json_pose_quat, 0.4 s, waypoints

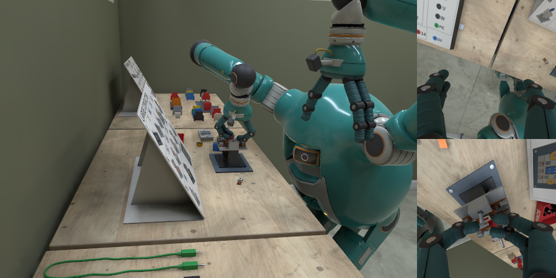R 332 -133 97, -11 -36 -93, 74 -65 16, 17, tips 0 -20 129, 12 17 132, -12 12 130. L 375 315 275, 0 0 -100, 0 -100 0, 126, tips 0 75 145, 12 -74 147, -12 -74 147. Base. Camera 862 767 443, -42 -85 -32, -90 43 3
{"right": {"position": [0.332, -0.133, 0.097], "rotation": [0.143, 0.900, 0.394, -0.124], "gripper": 0.017, "thumb": [0.000, -0.020, 0.129], "index": [0.012, 0.017, 0.132], "middle": [-0.012, 0.012, 0.130]}, "left": {"position": [0.375, 0.315, 0.275], "rotation": [0.001, -1.000, -0.001, 0.000], "gripper": 0.126, "thumb": [0.000, 0.075, 0.145], "index": [0.012, -0.074, 0.147], "middle": [-0.012, -0.074, 0.147]}, "base": [0.000, 0.000, 0.000]}

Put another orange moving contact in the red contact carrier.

{"right": {"position": [0.349, -0.097, 0.127], "rotation": [0.141, 0.828, 0.535, -0.091], "gripper": 0.018, "thumb": [0.000, -0.020, 0.130], "index": [0.012, 0.018, 0.132], "middle": [-0.012, 0.017, 0.131]}, "left": {"rotation": [-0.001, -1.000, -0.001, -0.001]}}
